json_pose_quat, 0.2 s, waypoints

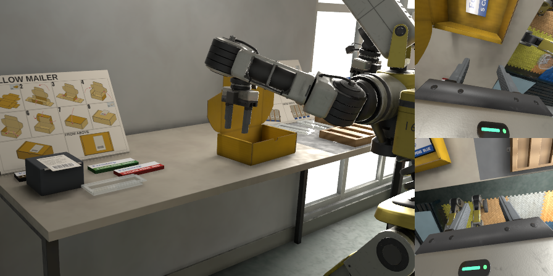R 297 -239 223, 17 1 -99, 7 -100 0, 65. L 450 175 129, 0 8 -100, -100 -6 0, 62. Base. Camera -578 1168 474, 74 -63 -26, -64 -77 4
{"right": {"position": [0.297, -0.239, 0.223], "rotation": [0.003, -0.996, -0.037, -0.085], "gripper": 0.065}, "left": {"position": [0.450, 0.175, 0.129], "rotation": [0.028, -0.728, 0.685, 0.027], "gripper": 0.062}, "base": [0.000, 0.000, 0.000]}

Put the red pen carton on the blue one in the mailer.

{"right": {"rotation": [0.002, -0.996, -0.037, -0.085]}, "left": {"position": [0.456, 0.228, 0.127], "rotation": [0.033, -0.725, 0.687, 0.035]}}
